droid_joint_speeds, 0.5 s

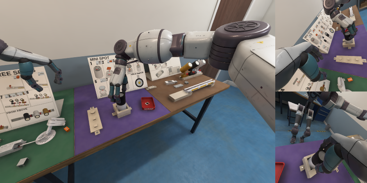R joints 141 23 -108 78 -37 87 78, 728 -1 923, 0 1 -100, -85 52 1, 57, tips 21 18 153, 34 96 154, 9 96 155. L joints 151 69 -101 107 101 -62 4, 729 314 1035, -1 0 -100, -81 58 0, 55, tips 22 -20 153, 33 -95 155, 9 -95 155. Torso joints 291. Base. Camera 262 -16 1260, 82 -15 -56, -18 -98 0

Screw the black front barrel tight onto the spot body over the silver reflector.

[0.01, -0.34, 0.00, -0.07, -0.60, 0.80, -1.63, 0.52, 0.000, 0.000, 0.000, 0.000, 0.000, 0.000, 0.000, 0.000, 0.000, 0.00, 0.00, 0.00, 0.00, 0.00, 0.00, 0.00, 0.54, 0.000, 0.000, 0.000, 0.000, 0.000, 0.000, 0.000, 0.000, 0.000, 0.001, 0.000, 0.000, 0.000]
